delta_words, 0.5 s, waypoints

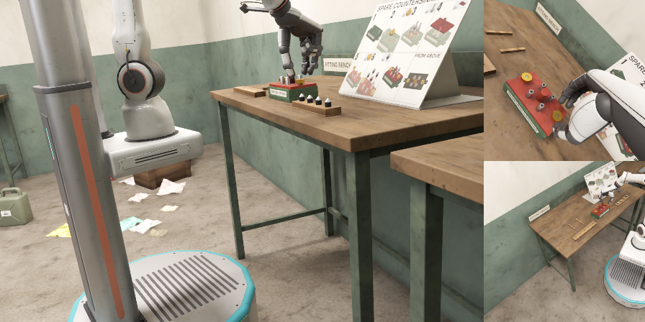R 171 102 1312, 1 100 1, 77 -2 63, 49, tips 21 31 176, 34 101 178, 8 101 178, -14 57 94, -30 55 84. Base. Camera 1058, -3 28 96, 99 11 0

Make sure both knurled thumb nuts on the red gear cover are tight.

R left 1 down 22 tipaway 0 close 4t500500500i499497500m500500500r500500500l500500500 B500500500
